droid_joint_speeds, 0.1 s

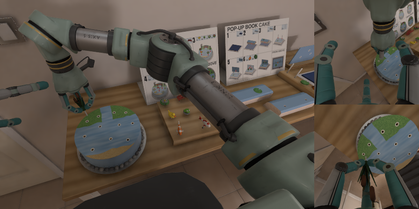R joints 94 -5 -82 66 -132 123 13, 520 98 170, -1 -1 -100, -96 -27 1, 10, tips 0 -13 146, 10 5 147, -13 8 146. L joints 61 64 -32 143 -138 85 -54, 468 206 307, 76 -46 -46, -36 -89 28, 142, tips 0 82 147, 71 -41 147, -71 -41 147. Torso joints 375. Base. Head -19 46. Camera 102 -22 550, 65 -22 -72, -32 -95 0

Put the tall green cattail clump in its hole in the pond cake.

[-0.08, -0.05, -0.04, -0.08, 0.02, -0.11, -0.16, 1.00, 0.000, 0.000, 0.000, 0.000, 0.000, 0.000, 0.005, -0.013, -0.007, 0.01, -0.01, -0.01, 0.00, -0.01, 0.01, 0.00, 0.00, 0.000, 0.000, 0.000, 0.000, 0.000, 0.000, 0.000, 0.000, 0.000, 0.000, 0.000, 0.000, 0.00, 0.00, 0.00]
